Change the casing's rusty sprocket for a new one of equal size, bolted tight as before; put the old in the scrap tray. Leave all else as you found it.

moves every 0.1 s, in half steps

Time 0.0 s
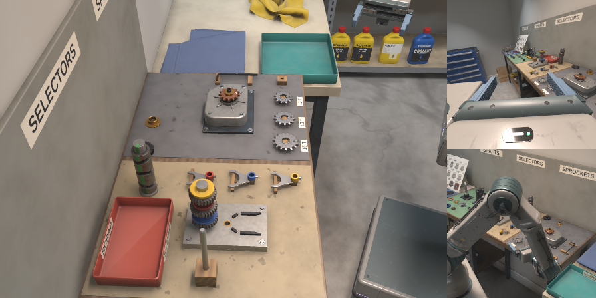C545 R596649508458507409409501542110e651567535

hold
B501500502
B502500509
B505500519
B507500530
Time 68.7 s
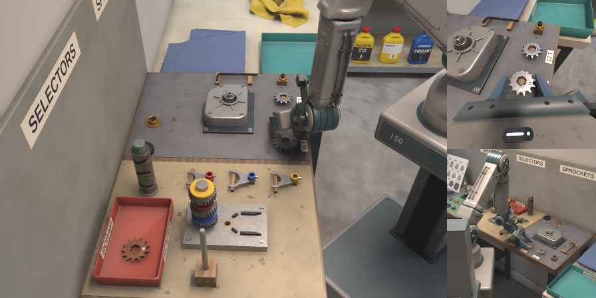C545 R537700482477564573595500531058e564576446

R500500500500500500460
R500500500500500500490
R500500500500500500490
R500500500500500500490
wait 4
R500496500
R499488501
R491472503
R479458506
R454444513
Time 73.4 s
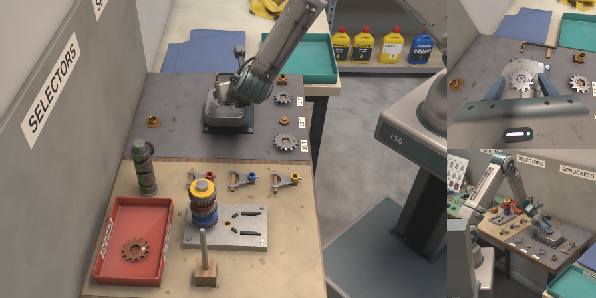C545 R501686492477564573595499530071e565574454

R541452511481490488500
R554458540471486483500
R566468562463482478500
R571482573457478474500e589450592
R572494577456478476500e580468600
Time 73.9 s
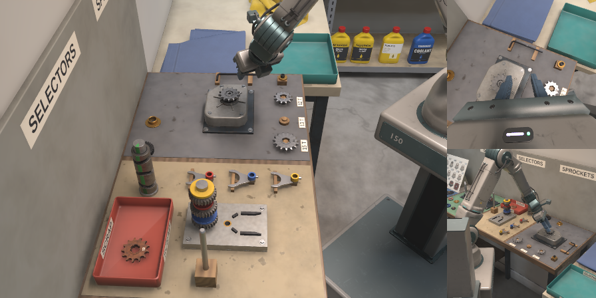C545 R516676501480584550590495544040e584560468

R571510576456478476500e566488606
R572526575458478476500e554506614
R570538572458476476500
R568550570460478477500
R559554560465482480500
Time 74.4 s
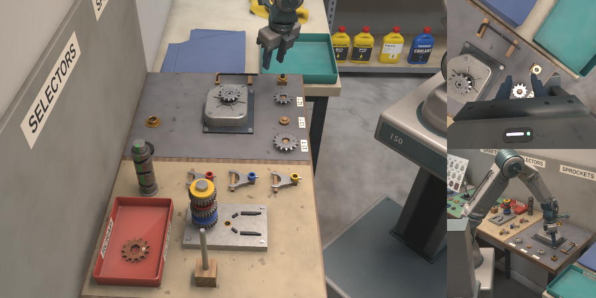C545 R533683519493599514579497561040e597562497

R545554543475486485500
R529546528483490491500
R515532513
R505518506
hold
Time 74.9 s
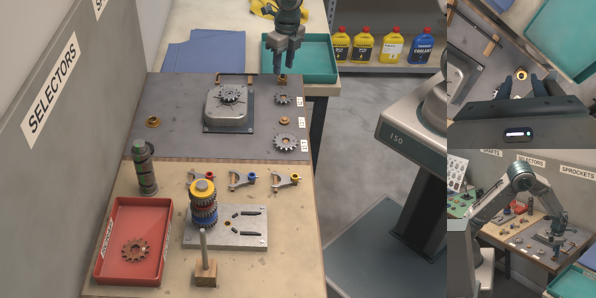C545 R540693525499600500575501567040e599570510

hold
R500500500
hold
hold
R500506500
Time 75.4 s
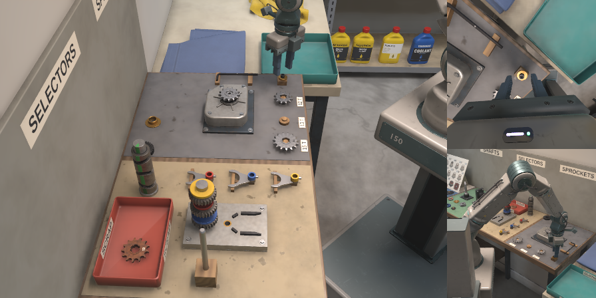C545 R540693525499600500575500567040e599570510

R501512499
R503520497
R503526497
R503524500
R503518500
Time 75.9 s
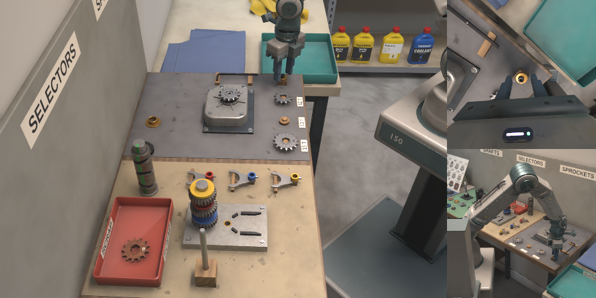C545 R541698525499600500575500567040e597572512

R501510499
hold
hold
R500500500499500499460
hold
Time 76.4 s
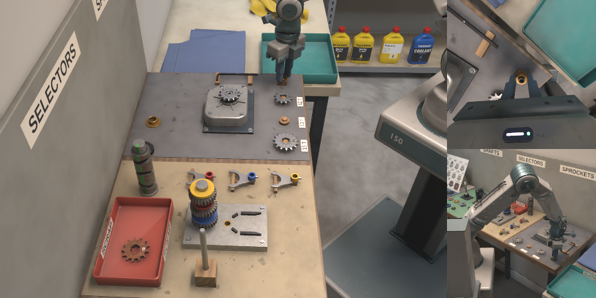C545 R541699525500600500575500567024e596573512

R499502499500500500500
hold
hold
hold
R500496500
R499490499
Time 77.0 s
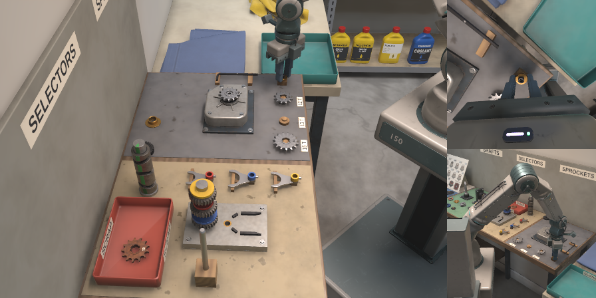C545 R541699525500600500575500567025e596573512

R490478493500498500500
R481468482500494500500
R459460465500488500500
R438456448500482500500
R422456434500476500500
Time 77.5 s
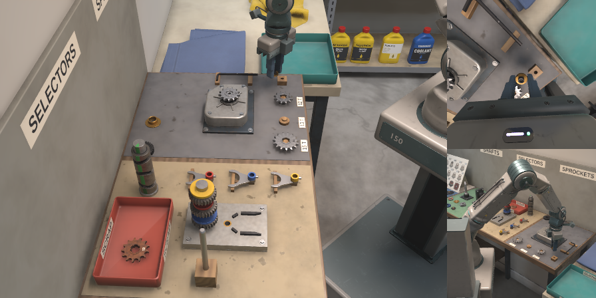C545 R531690517500600500568500573025e595570508

R412458423500472500500
R409460421500472500500
R409460421500472500500
R413462425500474500500
R422470431500476500500
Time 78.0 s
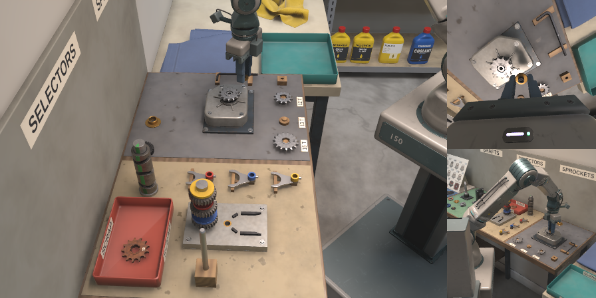C545 R509680498500600500549500587025e584573501

R438486446500482500500
R456502462499486501500
R478512482
R492514494
hold
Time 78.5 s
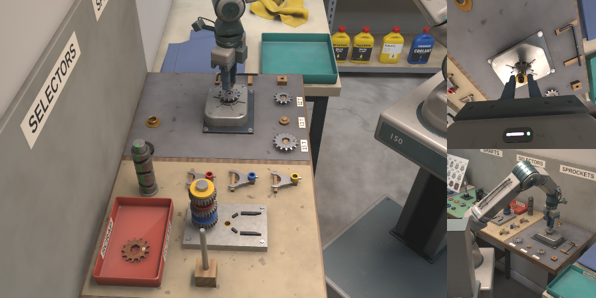C545 R501681491500600500541501591025e576577499

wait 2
R500500500
hold
R500502500
R501506501
R503510503
R501514501
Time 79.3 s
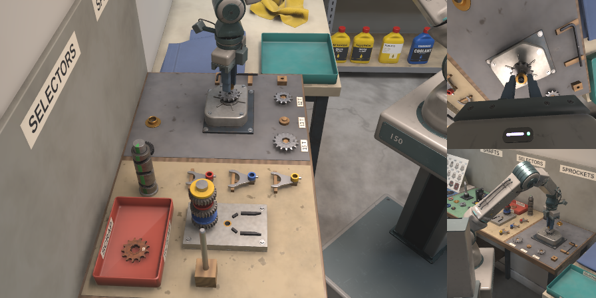C545 R501682492500600500541501591025e576578499

R501514501
R500512500
R500510500
R497510500
R499510499
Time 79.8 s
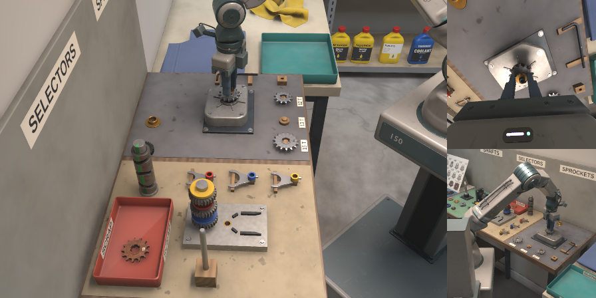C545 R501685492500600500541501591025e575579500

R500508500
hold
R500502500
hold
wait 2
R500500500500500500510
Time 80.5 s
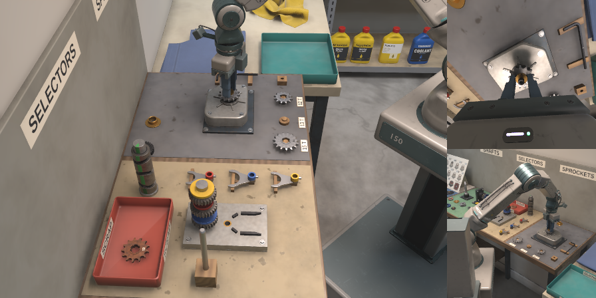C545 R501687492500600500541500591025e574580500

R500500500500500500508
hold
hold
R500496500
R500492500
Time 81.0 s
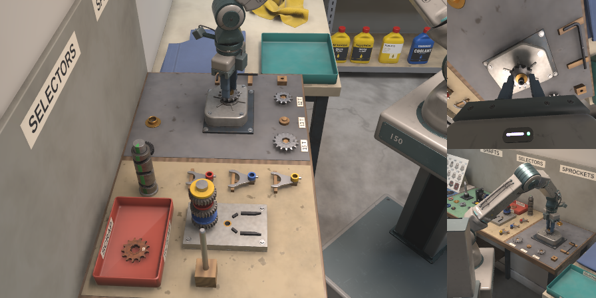C545 R501687492500600500541500591033e574580500

R500486500
R500486500
R499488499500500500467
hold
hold
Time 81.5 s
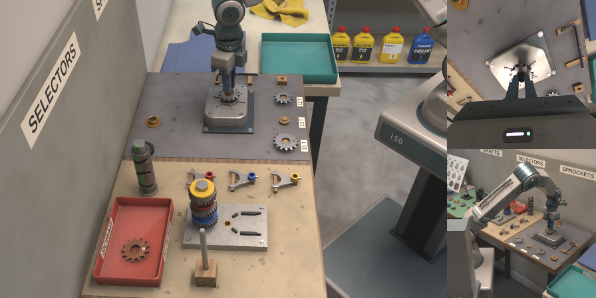C545 R501684492500600500541500591012e575579499

hold
R500500500500526500500
R500500500500574500500
R500500500500612500500
R500500500500626500500e491484462
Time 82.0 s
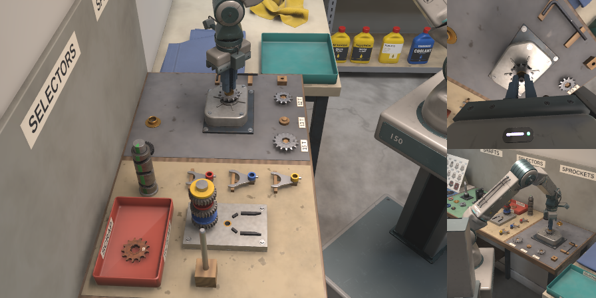C545 R501684492500600500582500557012e574577495

R499500499500628500500
R499500499499630499500
R499500499499630499500
R499500499500630500500
R499500499500630500500
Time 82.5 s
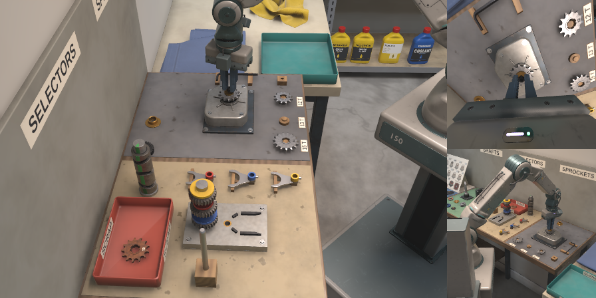C545 R501684492500600500587500450012e572574485

R499500499500630500500
R499500499499628501500
R497500497499628501500
R497500497499628501500
R496500498499630499500e490500466
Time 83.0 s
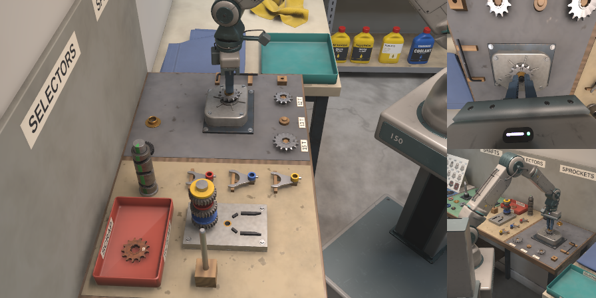C545 R501684492500600500494500400012e569572474

R496500498497630500500
R497500500499630501500
R497500500500628500500
R497500500500628500500
R497500500500630500500
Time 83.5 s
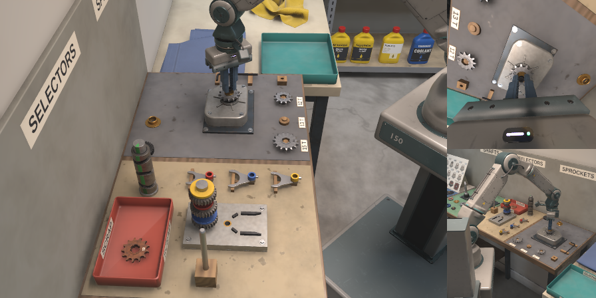C545 R501684492501600500412500452012e566573465

R497500500500630500500
R497500500499630501500
R497500500499628501500
R499500499500628500500
R499500499500630500500
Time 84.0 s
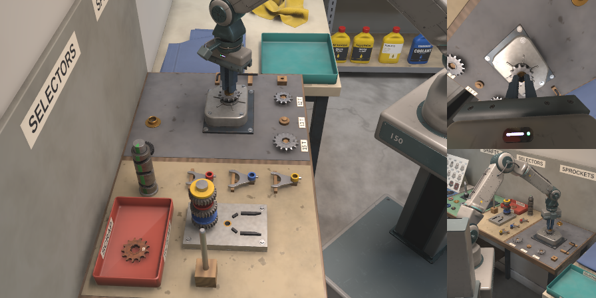C545 R501684492500600500426500567012e563576454

R499500499500630500500
R499500499500630500500
R499500499500628500500
R499500499500628500500
R499500499499602501500
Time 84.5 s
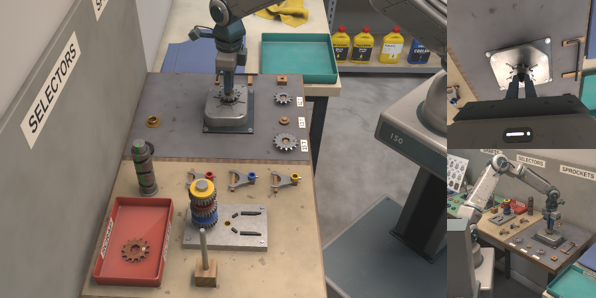C545 R501684492500600501528499596012e560581443

R499500499499556501500
hold
hold
hold
R499500499500498500512
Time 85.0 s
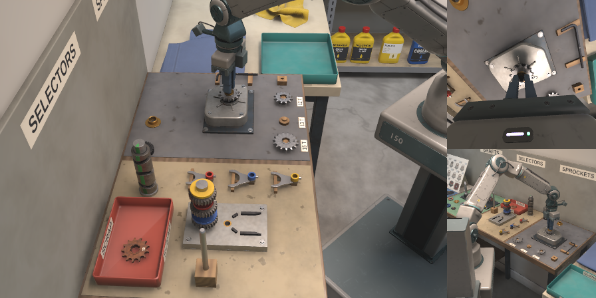C545 R501684492500600500542500591013e559582441

hold
hold
hold
R501502501499472499500
R501500501500426500500
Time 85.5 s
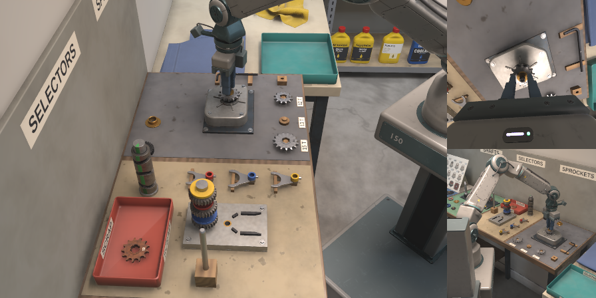C545 R501684492500600500536500593024e559582442

R501500501500388500500e514476542
R500498500500372500500
R500500500500370500500
R499500499501370501500
R501500499501372501500
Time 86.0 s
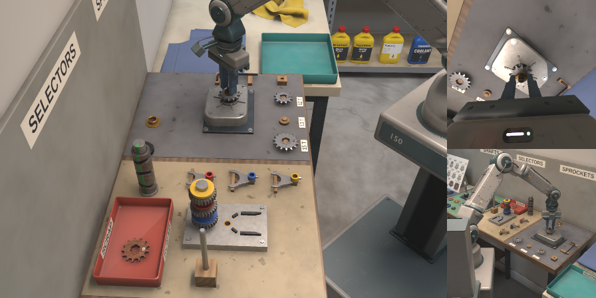C545 R501684492500600500429500570024e562577452

R501498499501372501500
R500498500501370499500
R500500500501370499500
R500500500500370500500
R500500500500372500500
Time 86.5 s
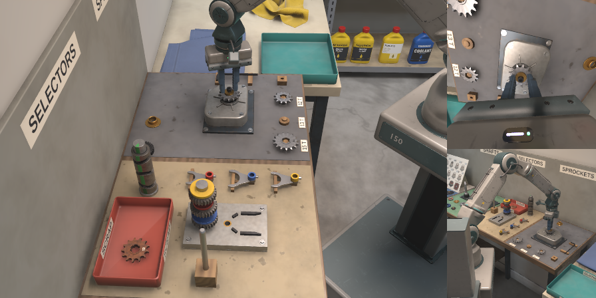C545 R501684492500600500403500477024e566574462

R501498501500372500500
R500500500500370500500
R500500500501370501500e513496549
R500500500501372501500
R500500500501372501500
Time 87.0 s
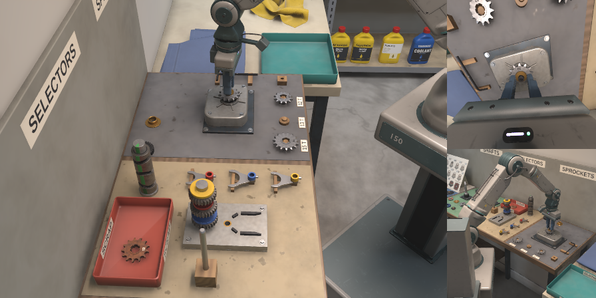C545 R501684492500600500479500402024e569572473

R500500500501370499500
R500500500501370499500
R500500500500372500500
R501500501500372500500
R501500501501370501500
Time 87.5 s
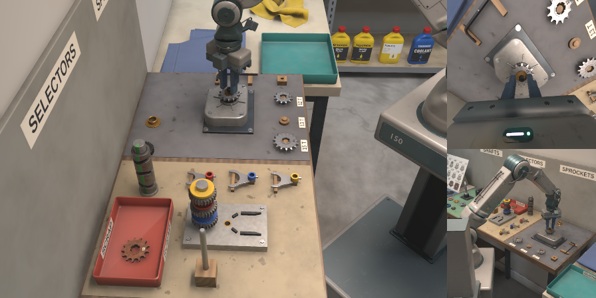C545 R501684492500600500585500447024e571573483

R500500500501370501500
R501500499500372500500
R501500499501372499500
R500500500500370500500
R500500500500370500500e510518548
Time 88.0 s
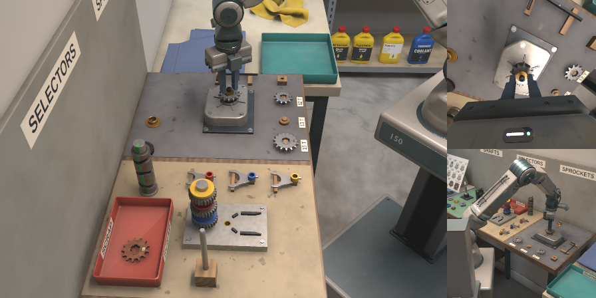C545 R501684492500600500590500544024e574576492

R501500501501372501500
R500500500501398501476
R500500500500446500500
R500500500500484500500
hold
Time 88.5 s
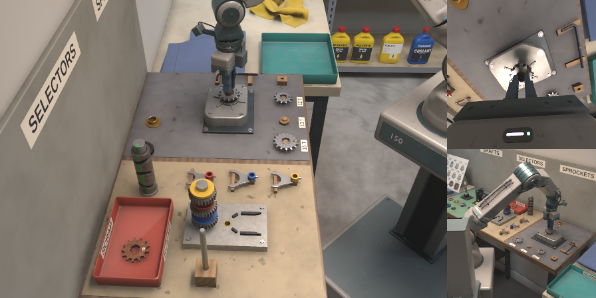C545 R501684492500600500541500591012e575579500

R500500500500528500500
R500500500500574500500
R500500500500612500500
R500500500500628500500
R500500500499630501500
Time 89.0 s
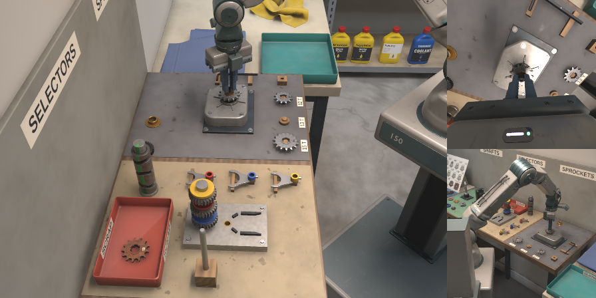C545 R501684492500600500593500537012e574576493

R499500499499630501500
R499500499499628499500
R499500499499628499500
R499500499500630500500
R499500499500630500500e491494464
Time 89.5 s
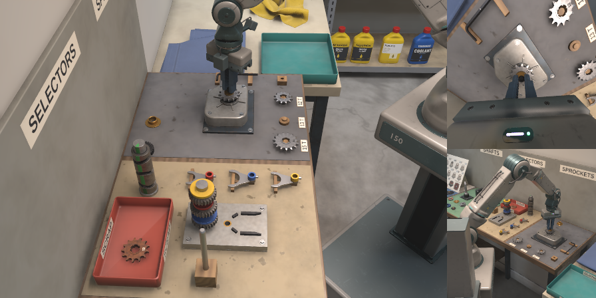C545 R501684492500600500574500432012e571573482

R499500499500628500500
R499500499499628501500
R497500500499630501500
R497500500499630501500
R499500501499628499500
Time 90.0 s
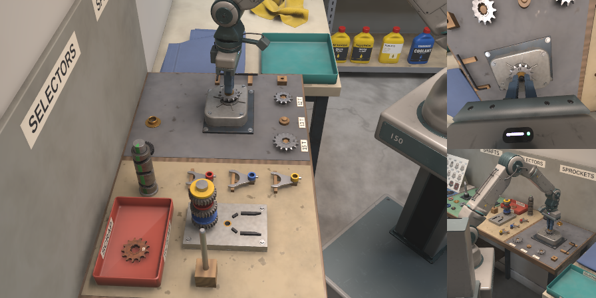C545 R501684492500600500471500404012e569572473

R497500500500628500500
R497500500499630501500
R497500500499630501500
R499500501499630501500
R499500501500628500500
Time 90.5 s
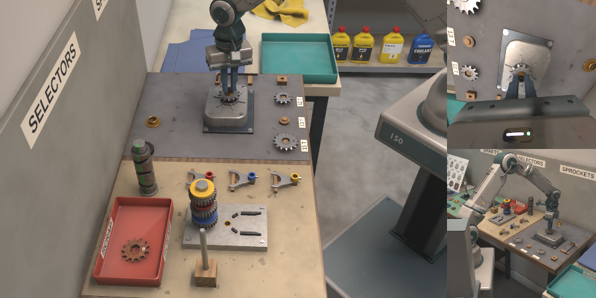C545 R501684492500600500401500485012e566574462

R499500501500628500500
R500500500500630500500
R500500500500630500500
R500500500500630500500
R500502500500628500500e488516467
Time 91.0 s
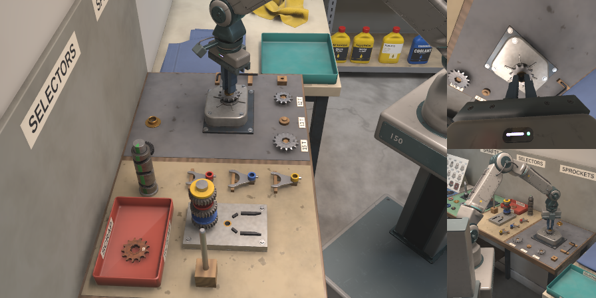C545 R501684492500600500443500582012e562577451

R500502500499628501500
R500502500497628500500
R500502500499630499500
R500502500499604499500
R500500500500556500500
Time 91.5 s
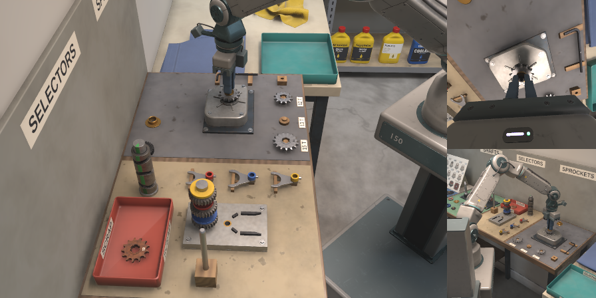C545 R501684492500600500539500592012e559582443

hold
hold
hold
R500500500500498500512
hold
R500500500500500500500
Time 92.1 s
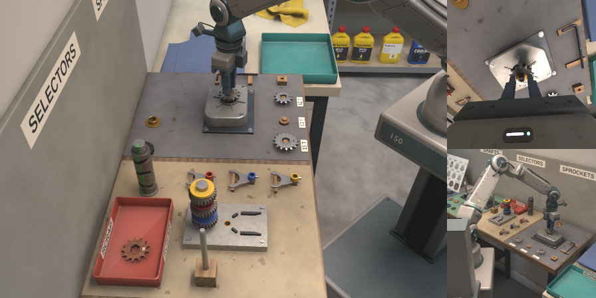C545 R501684492500600500541500591024e559582442

hold
R500500500500474500500
R500500500501426501500
R500500500501388501500
R501500501501372501500
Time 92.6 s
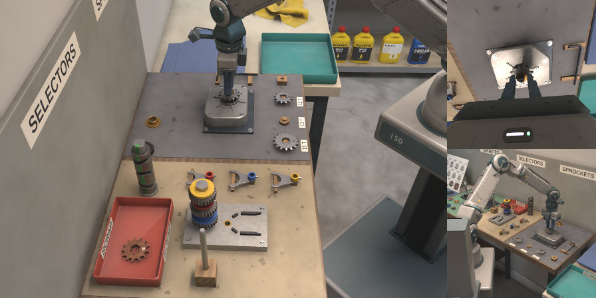C545 R501685492499600500500500600024e561580446

R500500500501370499500
R500500500501370499500
R500498500500370500500
R500498500500370500500
R500500500501372501500
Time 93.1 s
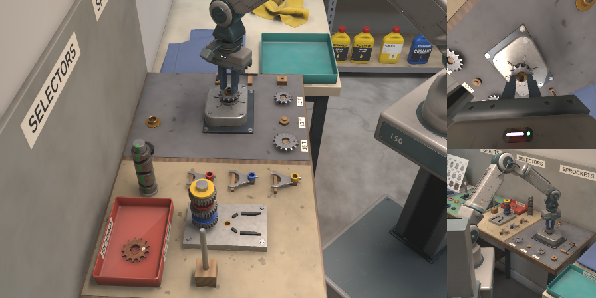C545 R501685492500600500415500552024e564575456

R500500500501372501500
R500500500500372500500
R500500500501370499500
R500500500501370499500
R500500500500370500500
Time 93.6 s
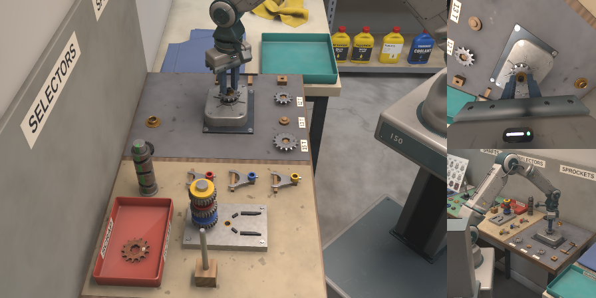C545 R501685492500600500416500446024e566573466

R501498501500372500500
R500500500501372501500e514498547
R500500500501372501500
R500500500500370500500
R500500500501370499500
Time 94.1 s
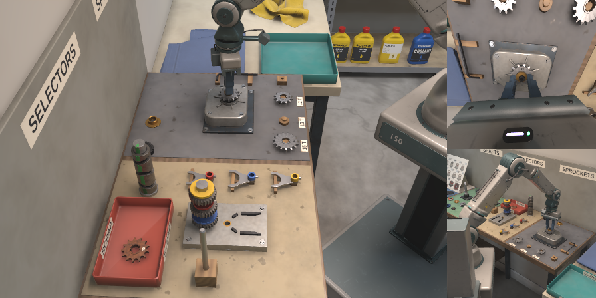C545 R501685492500600500523500403024e570573477

R501500499501370499500
R500500500500372500500
R501500501500372500500
R500500500500372500500
R501500499501370501500
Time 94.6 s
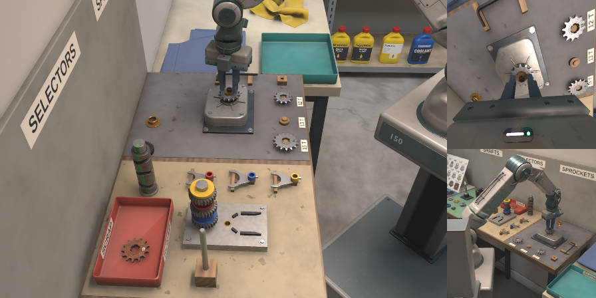C545 R501685492500600500598500478024e572574487

R500500500501370501500
R500500500500370500500
R500500500500372500500
R500500500500372500500
R500500500501398501476e507518540
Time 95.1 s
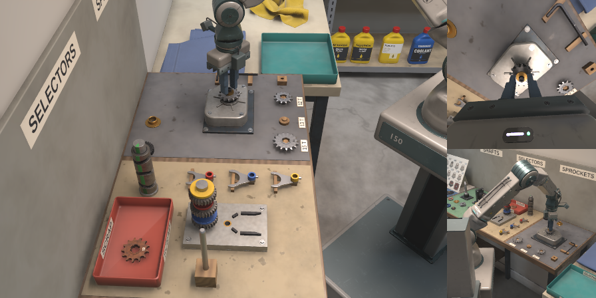C545 R501684492500600500570500571024e575578497

R500500500500444500500
hold
hold
R500500500500528500500
R500500500500576500500
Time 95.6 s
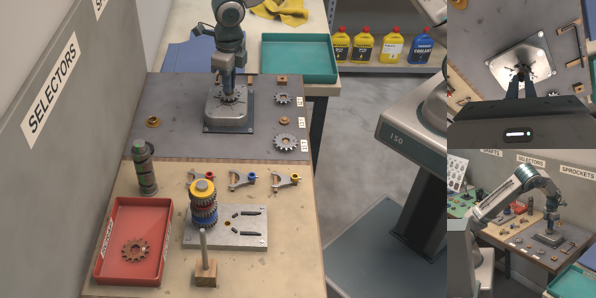C545 R501685492500600500546500589012e575579500

R500500500500614500500
R500500500500628500500
R500500500500628500500
R499500499500628500500
R499500499500630500500
